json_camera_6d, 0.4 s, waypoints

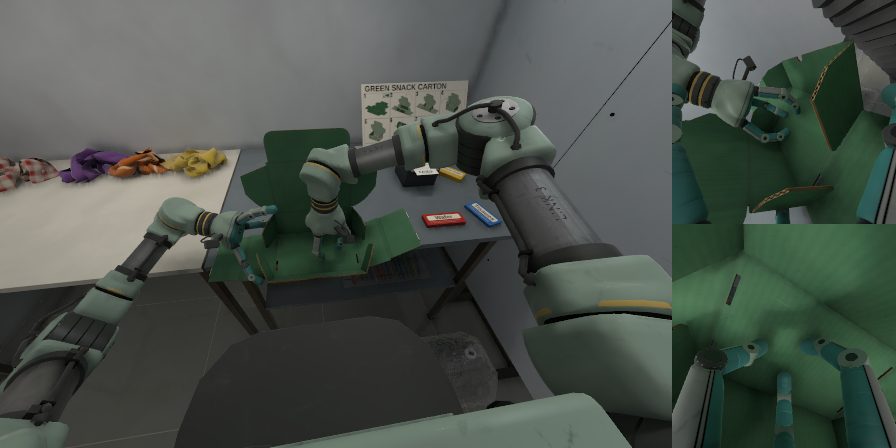R -26 61 614, 0 69 72, -99 8 -8, 43, tips 0 -30 147, 26 14 147, -26 15 147. L -148 39 558, 97 23 10, -21 96 -20, 142, tips 0 105 130, 92 -53 131, -93 -56 130. Base. Head -8 46. Camera 1303, 0 -69 -72
{"right": {"position": [-0.026, 0.061, 0.614], "rotation": [0.112, 0.718, -0.687, -0.994, 0.078, -0.080], "gripper": 0.043, "thumb": [0.000, -0.030, 0.147], "index": [0.026, 0.014, 0.147], "middle": [-0.026, 0.015, 0.147]}, "left": {"position": [-0.148, 0.039, 0.558], "rotation": [0.144, -0.170, -0.975, -0.209, 0.958, -0.197], "gripper": 0.142, "thumb": [0.000, 0.105, 0.130], "index": [0.092, -0.053, 0.131], "middle": [-0.093, -0.056, 0.130]}, "base": [0.000, 0.000, 0.000], "head": [-0.138, 0.804]}

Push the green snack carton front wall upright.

{"right": {"position": [-0.023, 0.070, 0.623], "rotation": [0.111, 0.715, -0.691, -0.994, 0.081, -0.076], "gripper": 0.054, "thumb": [0.000, -0.035, 0.149], "index": [0.032, 0.018, 0.149], "middle": [-0.031, 0.015, 0.148]}, "left": {"position": [-0.129, 0.032, 0.561], "rotation": [0.250, -0.211, -0.945, -0.020, 0.975, -0.223], "gripper": 0.142, "thumb": [0.000, 0.105, 0.130], "index": [0.092, -0.054, 0.131], "middle": [-0.092, -0.050, 0.132]}, "base": [0.000, 0.000, 0.000], "head": [-0.138, 0.803]}
